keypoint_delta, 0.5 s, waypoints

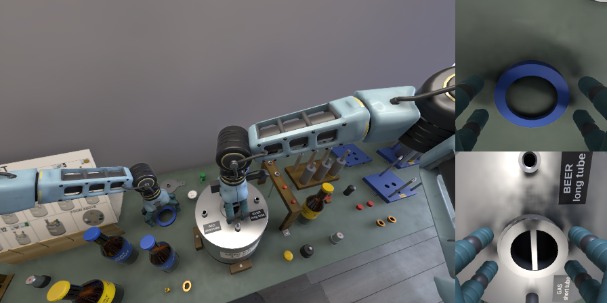R 12 434 218, 0 100 -1, 26 -1 -97, 67, tips 19 -42 131, 19 42 132, -19 42 132, -19 -42 132. L -249 621 276, 3 100 -6, 82 0 57, 85, tips 18 50 131, 19 -51 131, -19 -51 131, -19 51 131. Base. Head 0 45. Camera 1368, 0 71 70, 100 0 0

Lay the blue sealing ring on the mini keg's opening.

R500499499499500506502501497t500500500i500500500m500500500r500500500 L504497496497500513489501507t500500500i500500500m500500500r500500500 B500500500
